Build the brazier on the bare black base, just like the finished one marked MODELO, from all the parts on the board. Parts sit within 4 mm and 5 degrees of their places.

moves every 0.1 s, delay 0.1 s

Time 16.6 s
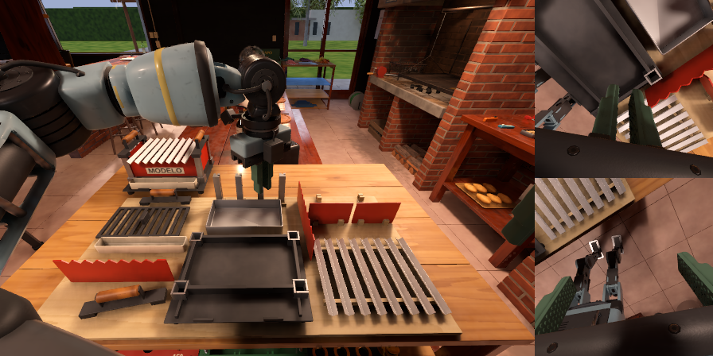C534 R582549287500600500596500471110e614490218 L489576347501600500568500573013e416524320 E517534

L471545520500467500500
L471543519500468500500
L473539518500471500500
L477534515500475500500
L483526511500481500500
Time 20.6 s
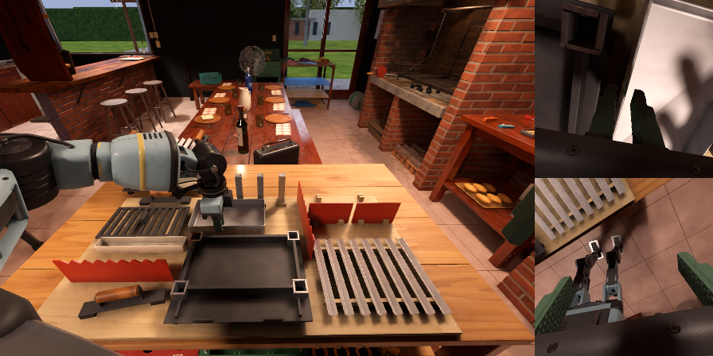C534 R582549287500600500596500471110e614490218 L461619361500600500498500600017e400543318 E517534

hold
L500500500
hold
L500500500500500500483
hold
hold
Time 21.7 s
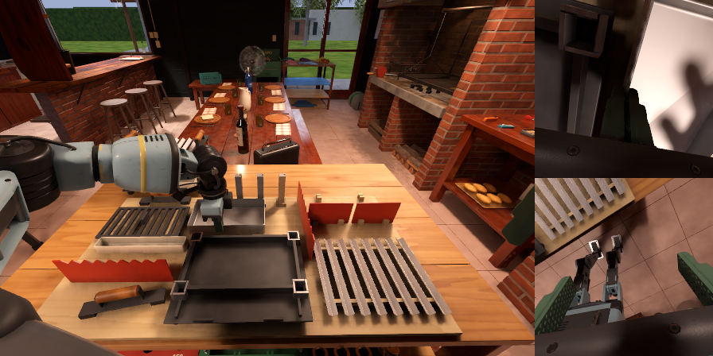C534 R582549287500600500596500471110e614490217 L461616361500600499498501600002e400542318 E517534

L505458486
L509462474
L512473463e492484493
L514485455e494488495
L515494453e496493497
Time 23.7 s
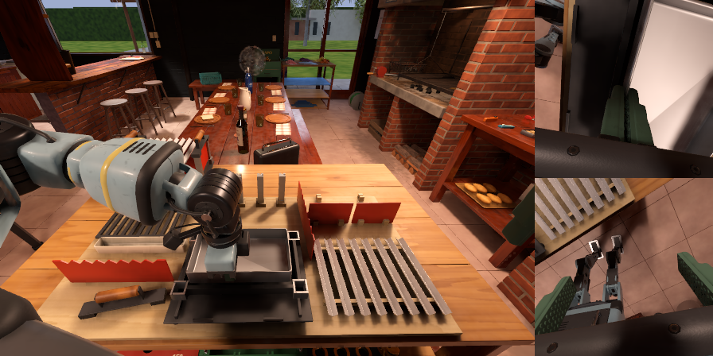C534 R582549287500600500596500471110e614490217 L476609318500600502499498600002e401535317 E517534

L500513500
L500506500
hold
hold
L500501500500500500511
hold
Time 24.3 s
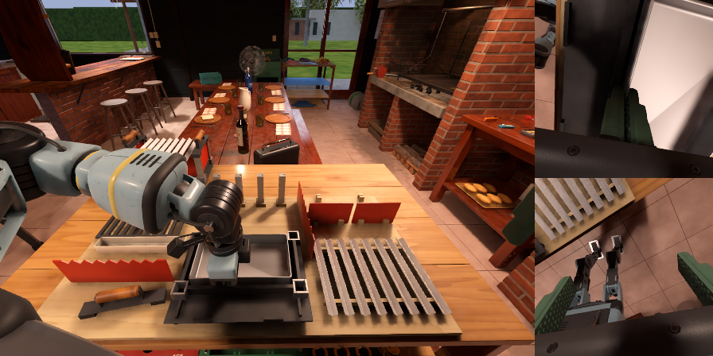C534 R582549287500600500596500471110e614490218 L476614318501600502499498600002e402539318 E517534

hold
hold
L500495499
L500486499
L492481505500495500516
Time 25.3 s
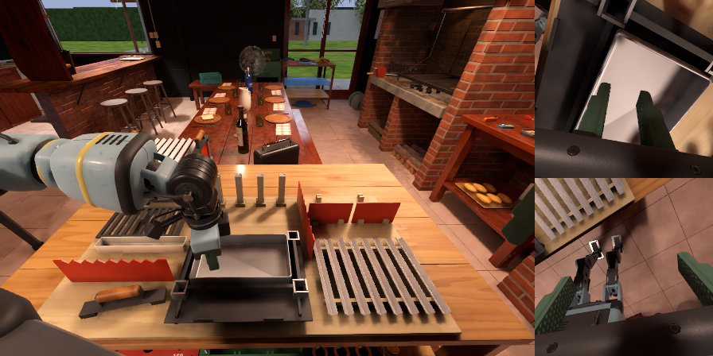C534 R582549287500600500596500471110e614490218 L461606329501600502467499595029e386537309 E517534

L456500534500473500500e474505480
L455500533500473500500
L455500533500473500500
L455501533500473500500
L455501533500474501500
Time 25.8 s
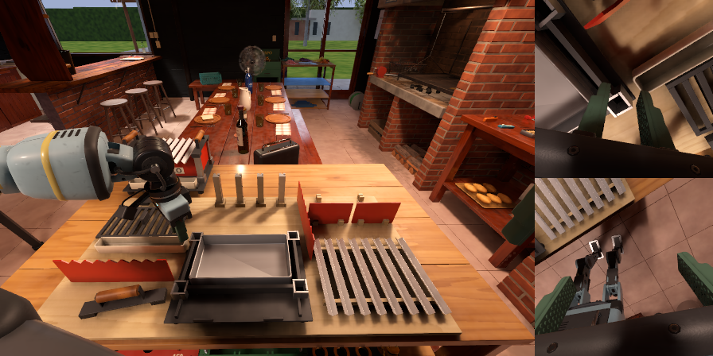C534 R582549287500600500596500471110e614490218 L436606347501600501425500566029e374540299 E517534

L456500533500474501500
L456500533500473500500e498499498
L455500534500473500500
L458500532500475501500
R500500500 L463501527500478501500
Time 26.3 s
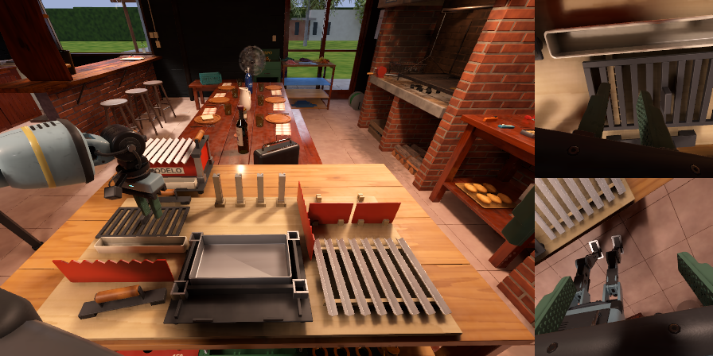C534 R582549287500600500596500471110e614490218 L411606365500600500402500520029e373541298 E517534

L473505520501484501500
L486510512501491501500
L494511505500496500500
L498505502500499500500
hold
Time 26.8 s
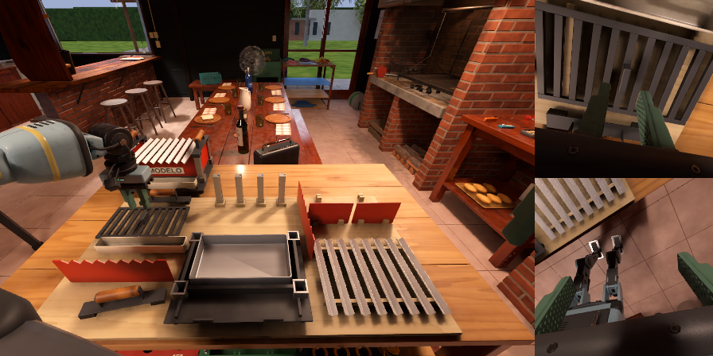C534 R582549287500600500596500471110e614490218 L400609372499600500400499499029e375542300 E517534

L501500500
hold
hold
L500507499
L500515499
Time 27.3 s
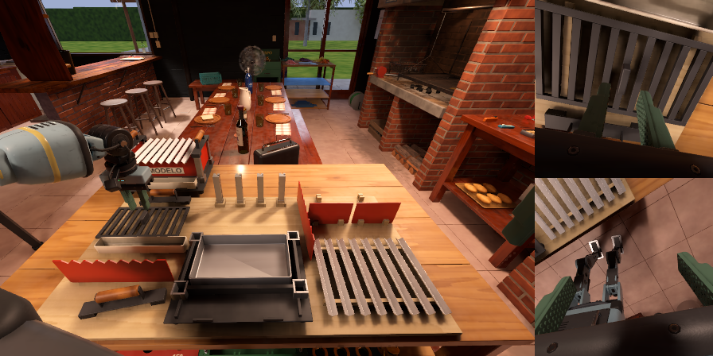C534 R582549287500600500596500471110e614490218 L400610372499600500400499499029e375543300 E517534

L500520499
L501522499
L500520500
L500515500
L500508500
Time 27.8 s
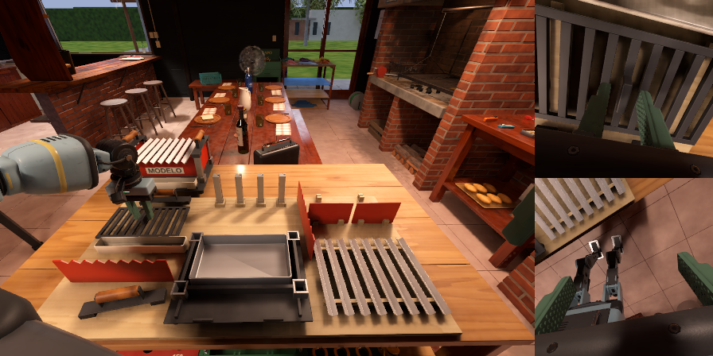C534 R582549287500600500596500471110e614490218 L400621372499600500400499499029e376546301 E517534

hold
hold
hold
L500500500500500500470
hold
hold
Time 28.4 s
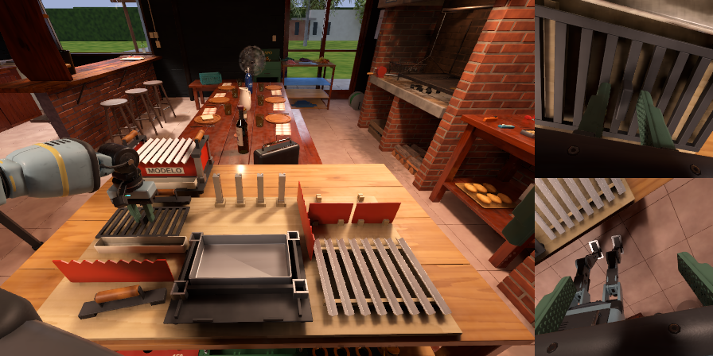C534 R582549287500600500596500471110e614490218 L400622372499600500400499499020e376546302 E517534

hold
hold
hold
L500494500
L501483499
L507469497e497487496
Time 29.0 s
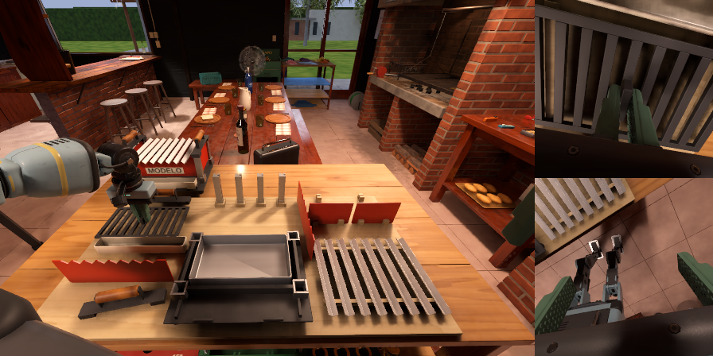C534 R582549286500600500596500471110e614490217 L400619371499600500400499499010e376545301 E517534

L516457492
L528459486
L540473480
L547485476
L549490475
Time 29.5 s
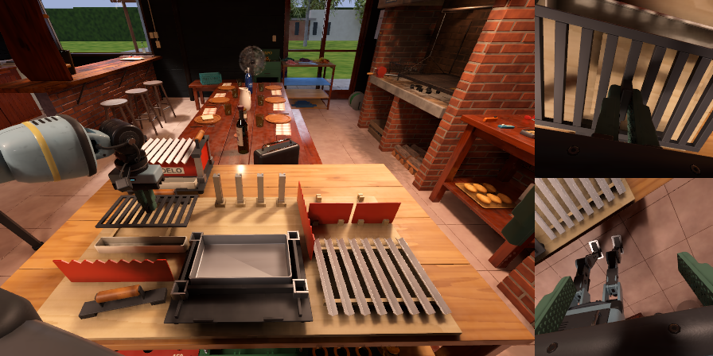C534 R582549287500600500596500471110e614490218 L415604365499600501400499499010e374540299 E517534

L550492475e510492509
L550494474e514491512
L550494474e516492513
L550493475e519492515
L550494475e523491517
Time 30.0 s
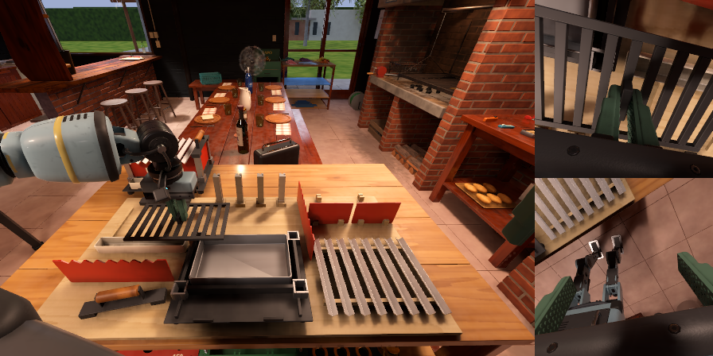C534 R582549287500600500596500471110e614490218 L445600350499600501400499499009e382536306 E517534

L549494475e527492518
L549492475500500500500e529489517
L549493474
L547497476
L542503479
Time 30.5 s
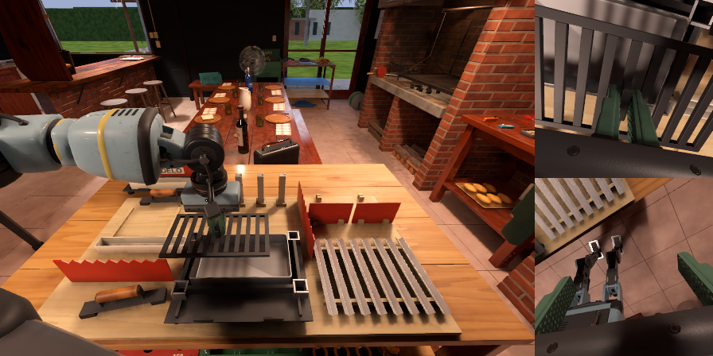C534 R582549287500600500596500471110e614490218 L470598338499600501400499499009e395531314 E517534

L531509485
L516515492
L504513497
L500506499
hold
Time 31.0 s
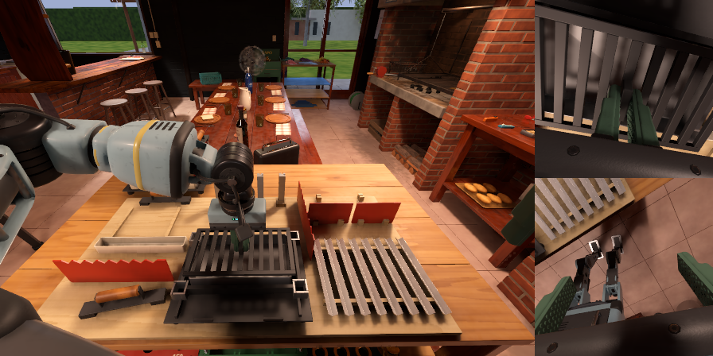C534 R582549287500600500596500471110e614490218 L481604332499600501400499499009e407533319 E517534

hold
hold
L500501501
L500504501
L500506500
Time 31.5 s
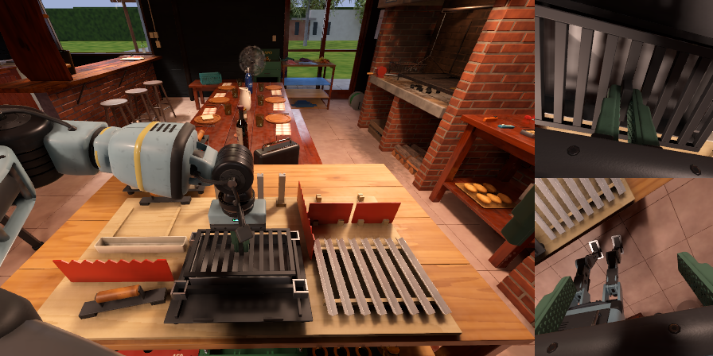C534 R582549287500600500596500471110e614490218 L481606333499600501400499499009e407534320 E517534

L500505500
L500503500
hold
hold
hold
L500500500500500500512
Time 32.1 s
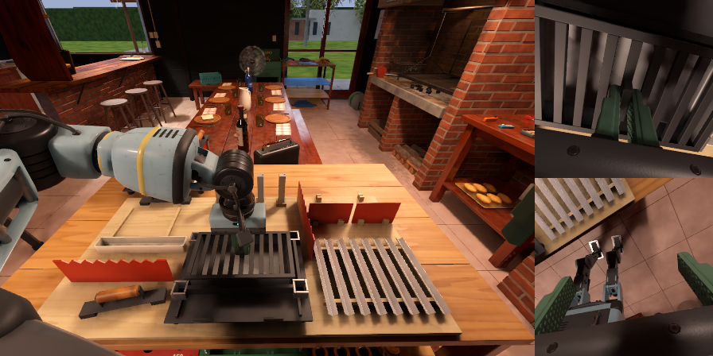C534 R582549287500600500596500471110e614490218 L481607333500600501400500499009e407535320 E517534

hold
hold
hold
L500495500e500494499
L500485499
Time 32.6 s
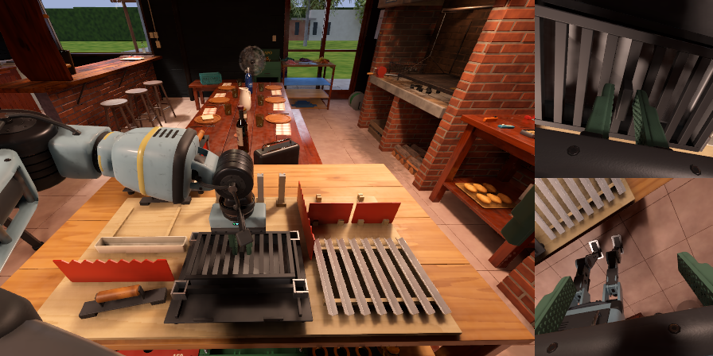C534 R582549287500600500596500471110e614490218 L481607333500600501400500499021e407534320 E517534

L493480501500495501500
L481481505500487501500
L468487509500477500528
L455496512500468500500
L449503514500464500500
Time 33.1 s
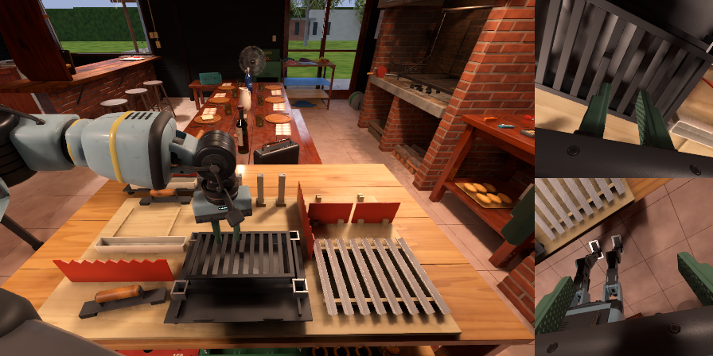C534 R582549287500600500596500471110e614490218 L470599336499600501404499473036e399531316 E517534

L448506514500463500500e462506477
L448506514500462500500
L448505514500462500500
L448505514500463501500
L448505514500463501500
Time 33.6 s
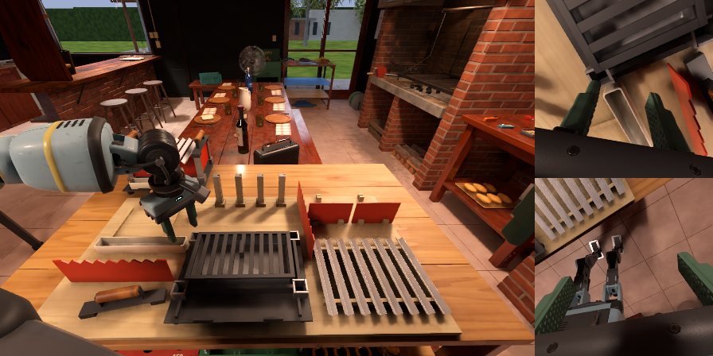C534 R582549287500600500596500471110e614490218 L438602344499600500451500413050e376537300 E517534

L451505514500465500500
L457505512500469500500
L468507509500477501500
L482512505500487501500e496502495
L493512502500494500500
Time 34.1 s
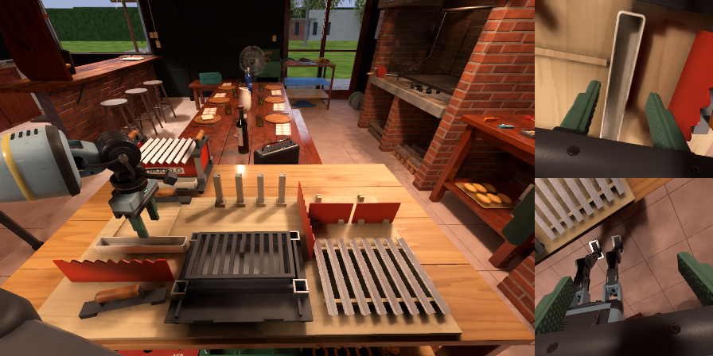C534 R582549287500600500596500471110e614490218 L419606349499600500498500400049e368541292 E517534

L498505501
hold
hold
L497509500
L493519501
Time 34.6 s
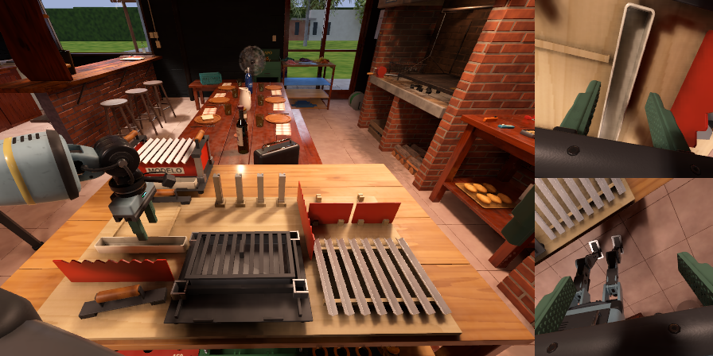C534 R582549287500600500596500471110e614490218 L417609349499600500501500400049e368542292 E517534

L491526501500501500500
L492528501
L496526500
L499520500
L500511500
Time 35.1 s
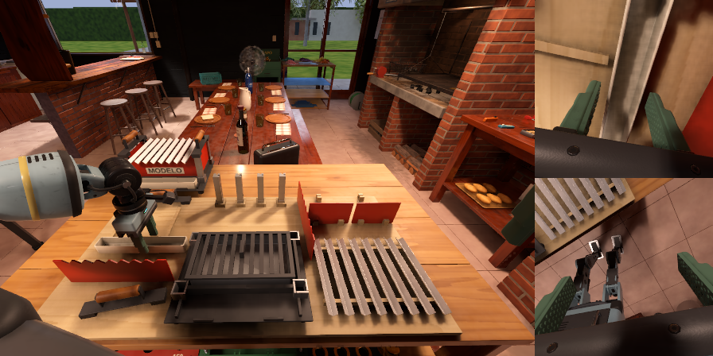C534 R582549287500600500596500471110e614490218 L414622349499600500500500400049e368545292 E517534

hold
hold
hold
L500500500500500500460
L500500500500500500460
L500500500500500500460
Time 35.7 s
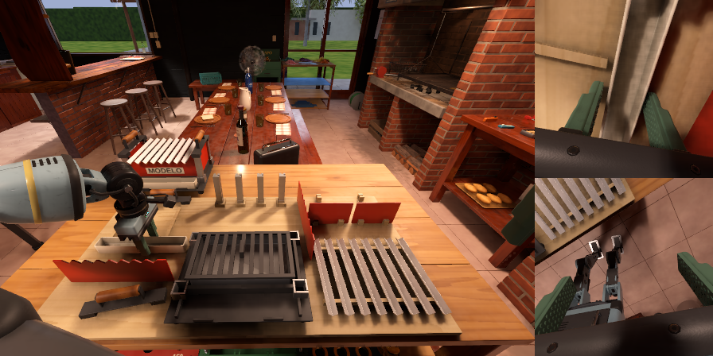C534 R582549287500600500596500471110e614490218 L414624349499600500500500400037e368545292 E517534

L500500501500500500466
hold
hold
L500494500
L501485500
L502472499500502500500
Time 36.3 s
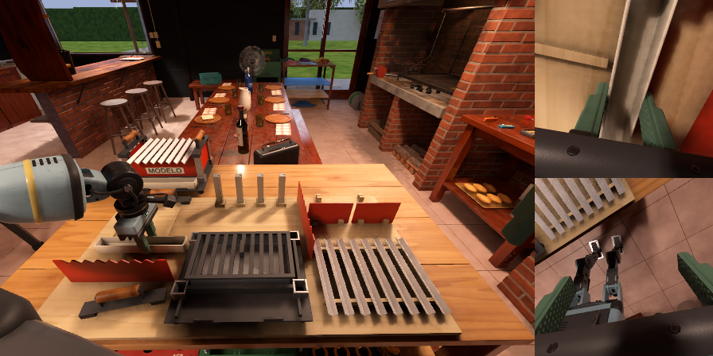C534 R582549287500600500596500471110e614490218 L414622350499600500500500400033e368545292 E517534

L505459497500506501500e497489495
L510452493500513500500e498487496
L516452488500522500500
L521459485500530500500
L525468483500535501500
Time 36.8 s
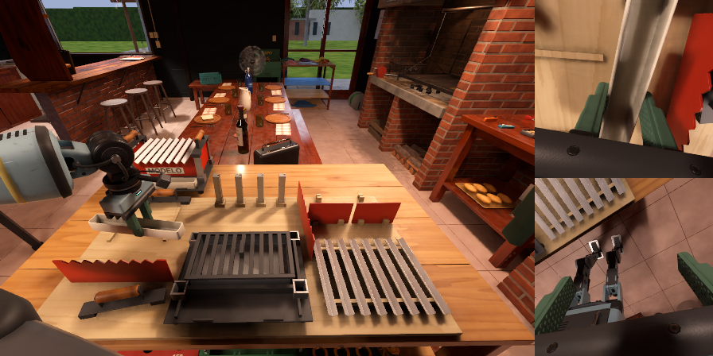C534 R582549286500600500596500471110e614490217 L419599345499600500475500403033e367539290 E517534

L526479482499538501500
L526487481499538500500
L526493481499538499500e507492507
L526496481500538500500e508491508
L526499482500538500500e508494509
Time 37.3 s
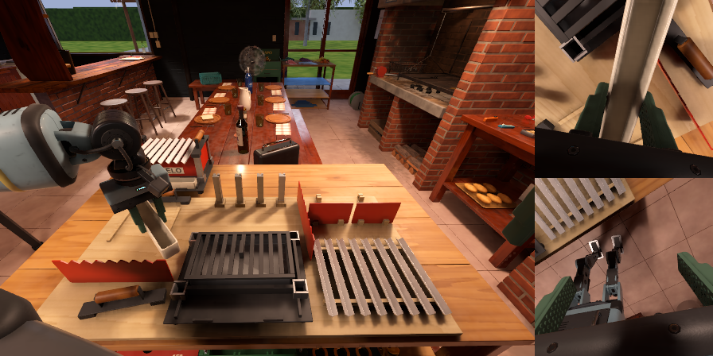C534 R582549286500600500596500471110e614490217 L432591337499600500421499438033e369536293 E517534

L526502481500537500500e511495511
L526504481500537500500e512496512
L526505482499538500500e513495513
L526505482499538499500e514495513
L526505481500538499500e515494513
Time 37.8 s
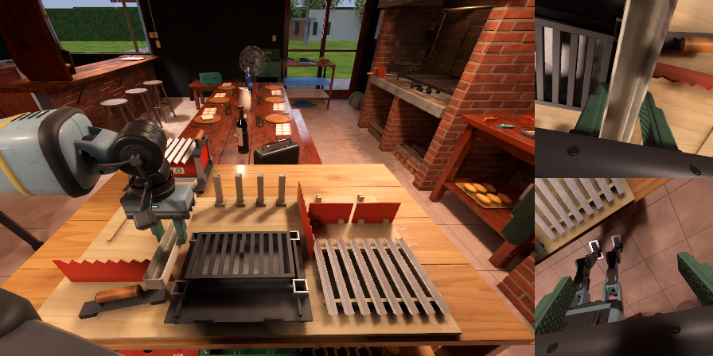C534 R582549287500600500596500471110e614490218 L447592327498600501400498507033e376533300 E517534

L526506481500538500500
L526505482500538500500
L526505482500538500500
L526505482500538500500
L525507482499537500500e524498516
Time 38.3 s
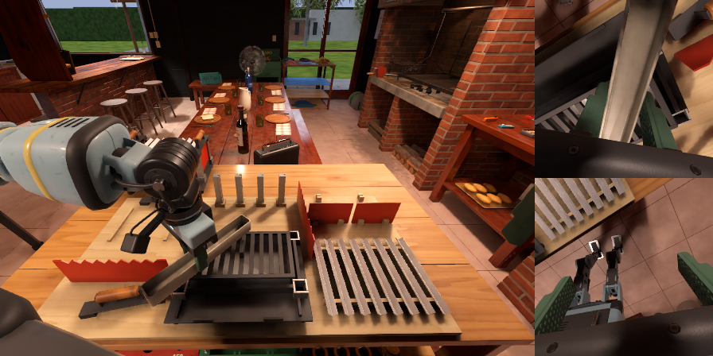C534 R582549287500600500596500471110e614490218 L462595317499600501431498572033e386531308 E517534

L525509482499537499500e526497515
L524515483500535499500
L520523486500529500500
L514525491500520500500
L507522496500510499500
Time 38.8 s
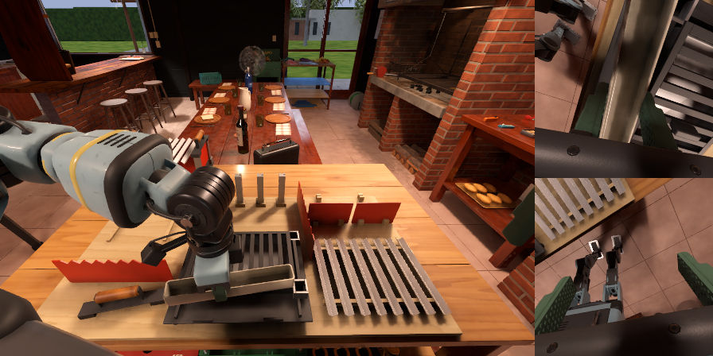C534 R582549286500600500596500471110e614490217 L475603307499600501490499599033e401532317 E517534

L502515498500504499500
hold
hold
hold
L499506501500499500500
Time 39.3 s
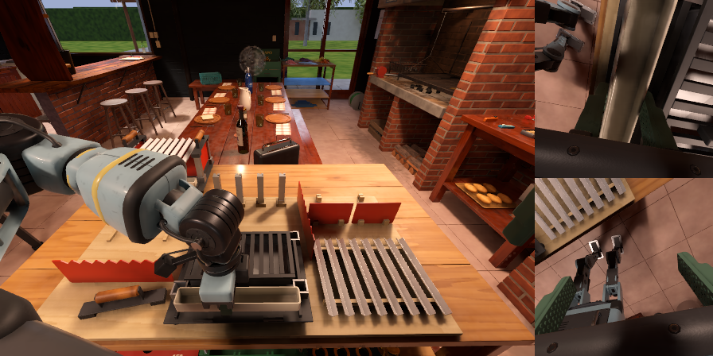C534 R582549286500600500596500471110e614490217 L477610306500600501500499600033e403536319 E517534

L499512501
L499516500
L500517500
L500511500e502503501
hold
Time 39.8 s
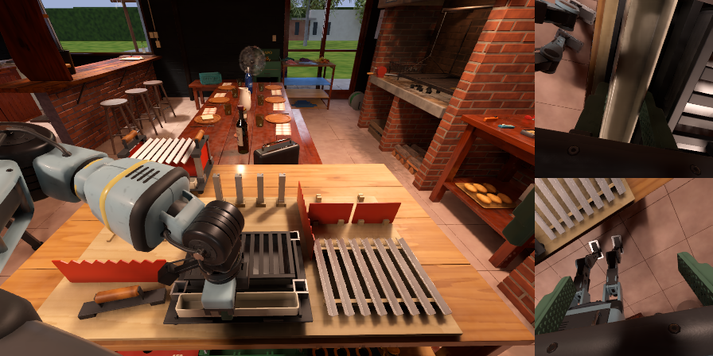C534 R582549286500600500596500471110e614490217 L477617306499600501499499600033e404540319 E517534

hold
hold
L500500500500500500510
L500500500500500500507
hold
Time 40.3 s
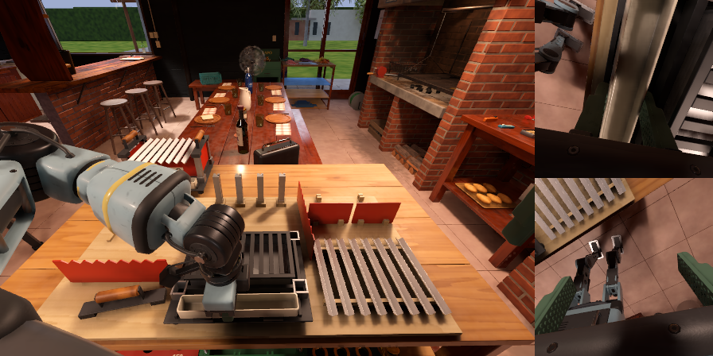C534 R582549287500600500596500471110e614490218 L477617306500600501499499600039e404539319 E517534

hold
L500495500
L500486499
L499474502500498500500
L499464508500495500500
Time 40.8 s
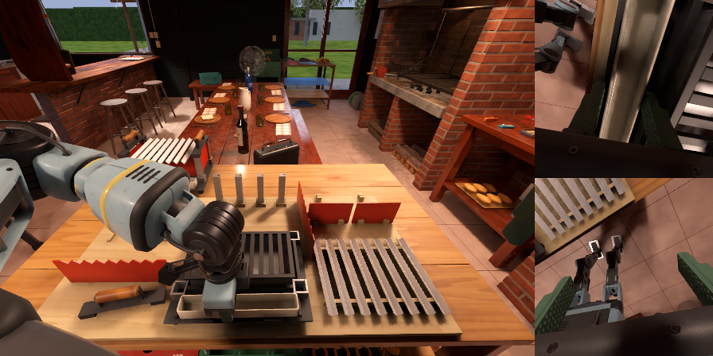C534 R582549287500600500596500471110e614490217 L477614306500600501499499600040e404538319 E517534

L499464522500489500500
L499473538500481500500e493487494
L498483550500475500500e497492496
L497490556500473500500e501497499
L498493557500472500500e505499502
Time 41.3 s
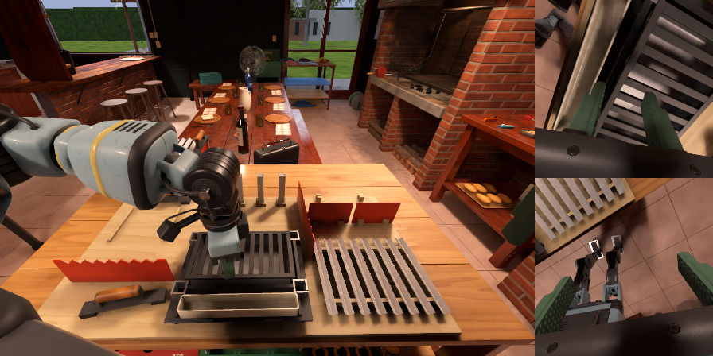C534 R582549287500600500596500471110e614490218 L475598325500600501467499594040e400531316 E517534

L498494556500472500500e510501505
L498493556501472500500e513499506
L497493557501471500500
L497493557501471500500
L498493557501472500500
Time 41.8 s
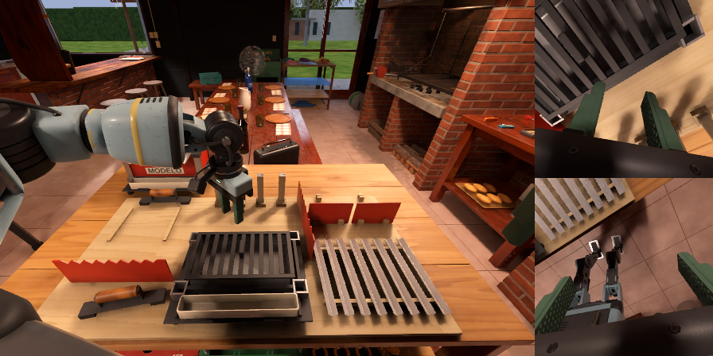C534 R582549286500600500596500471110e614490217 L473594355500600500423500563040e407531319 E517534

L498494555501473501500
L498495552501474501500
L499495549501476500500
L499496543501479500500
L499496537501482501500
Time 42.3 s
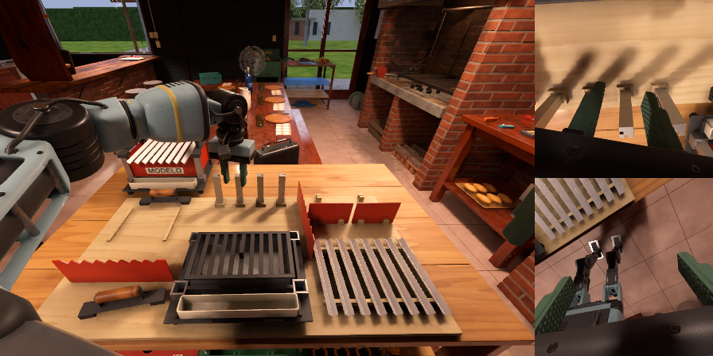C534 R582549286500600500596500471110e614490217 L472591384500600500402500519040e426533324 E517534

L499498530501486501500
L500498523501489500500
L500500513501494500500
L501500504
L500501501501500501500
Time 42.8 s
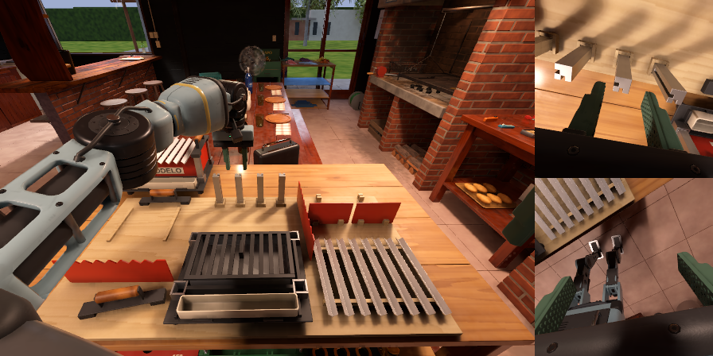C534 R582549286500600500596500471110e614490217 L471589395499600500400499499040e440537325 E517534

hold
hold
L501507500
L501515500500499500500
L500524500
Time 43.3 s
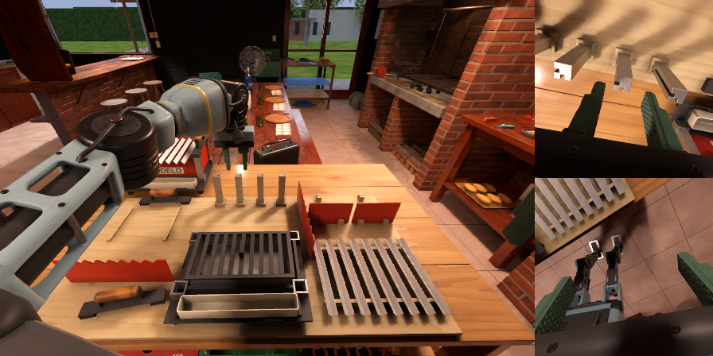C534 R582549287500600500596500471110e614490217 L471591396499600501400499499040e440537325 E517534

L500529500
L500528500
L500522500
L500513500
L500505500
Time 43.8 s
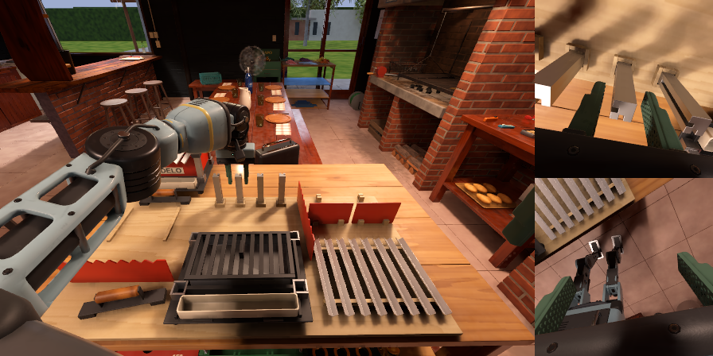C534 R582549286500600500596500471110e614490217 L471605395499600501400499498040e439545325 E517534

hold
L500500500500500500460
hold
hold
hold
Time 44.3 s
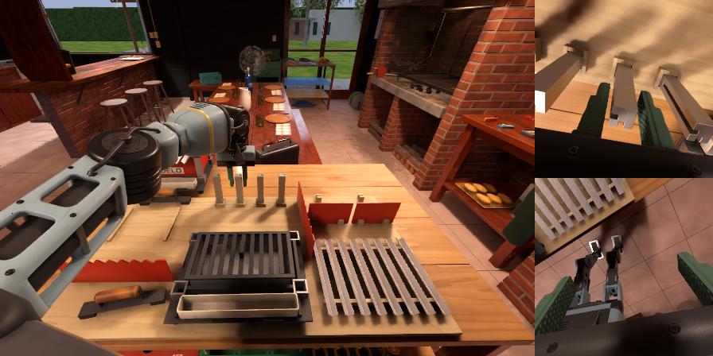C534 R582549286500600500596500471110e614490217 L471605396499600501400499498020e439545325 E517534

hold
L500492500
L500481499
L499465496
L497456490
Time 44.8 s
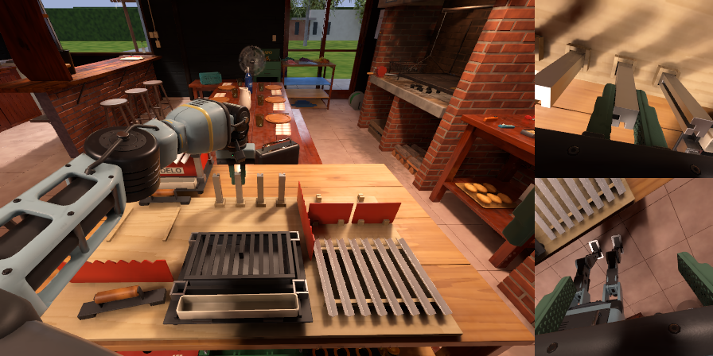C534 R582549286500600500596500471110e614490217 L471602395499600500400499498020e439543325 E517534

L495462481e471471495
L493474473
L491482468
L489489461
L487494454
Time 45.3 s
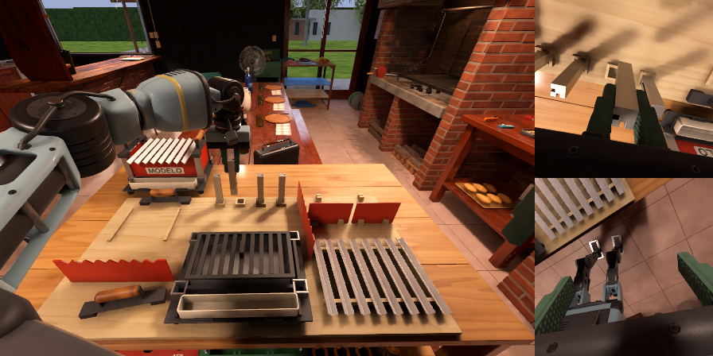C534 R582549287500600500596500471110e614490218 L468585385499600501400499498020e422530323 E517534

L485496449499501500500
L485496447
L485497447
L485498447e464497480
L485497448e467497479
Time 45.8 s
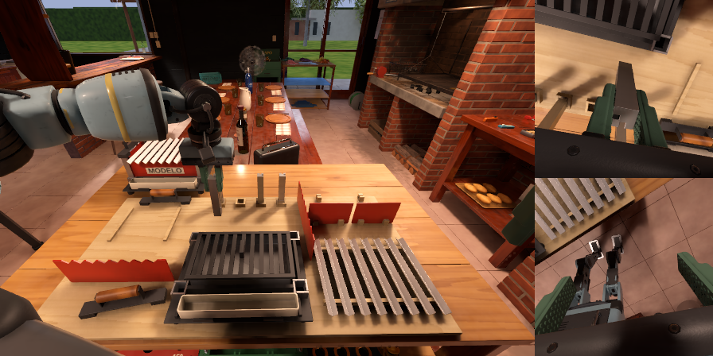C534 R582549287500600500596500471110e614490218 L460583355499600501400499499020e394526311 E517534

L485497448e469500479
L485498447e470503479
L485497448e472504479
L486497451e477505481
L487499455e479506482
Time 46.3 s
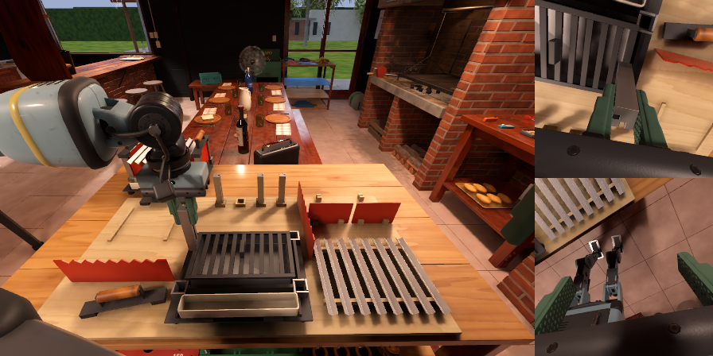C534 R582549287500600500596500471110e614490218 L453582330499600501400499499020e381527302 E517534

L491504468e485506487
L495510483e492507494
L498509494e497504498
L500504498500501500500
hold
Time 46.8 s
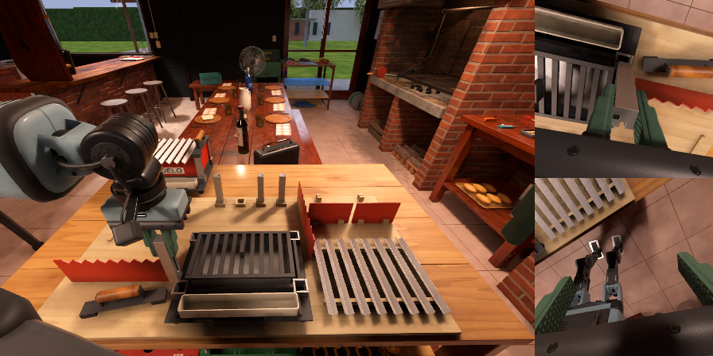C534 R582549287500600500596500471110e614490218 L448585315499600501400499499020e374530296 E517534

hold
L500503500
L500507501
L500513501
L500518501500499500500
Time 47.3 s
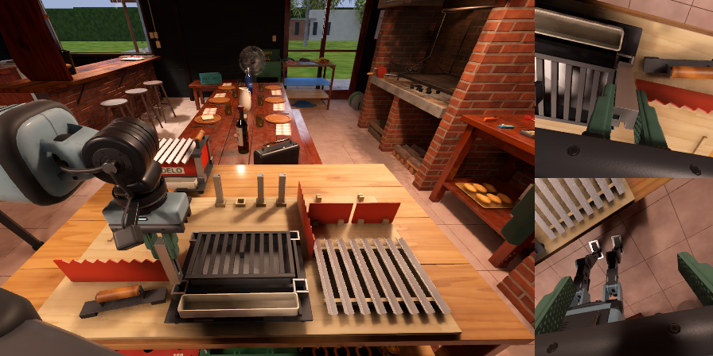C534 R582549287500600500596500471110e614490218 L449587315499600501400499499020e374531297 E517534

L500520500
L500520499
L500517499
L500512500
L500506500
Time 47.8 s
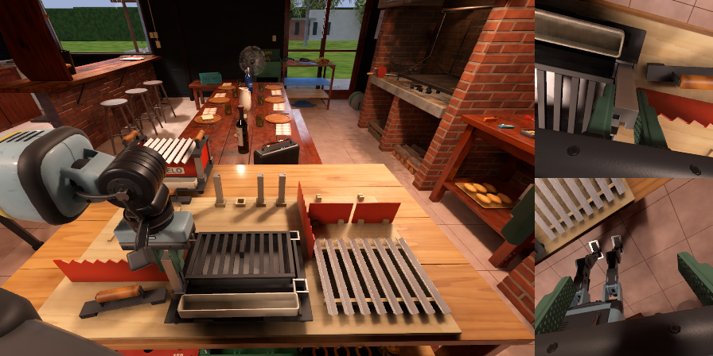C534 R582549287500600500596500471110e614490218 L449598315499600501400499499020e374535298 E517534

hold
hold
L500501500500500500512
hold
hold
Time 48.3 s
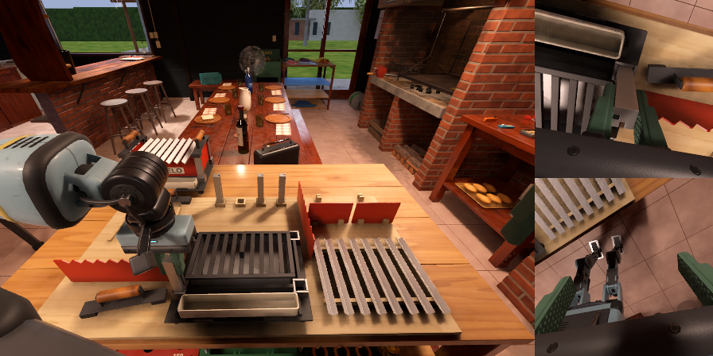C534 R582549287500600500596500471110e614490218 L449599315499600501400499499031e374535298 E517534

hold
L500494500
L500484500
L500474501e500488497
L500468503500499500500e501486497
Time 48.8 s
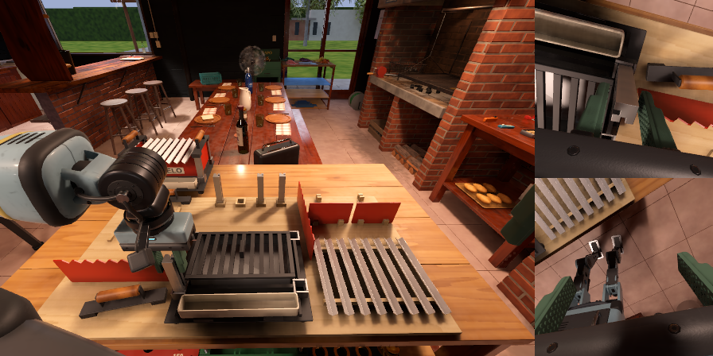C534 R582549287500600500596500471110e614490218 L449596315499600501400499499032e374535298 E517534

L502472516499491500508e505488502
L503486537499479500500e511491509
L504498553500470500500e517494515
L504502560500467500500e521495518
L505503560500467500500e523495519
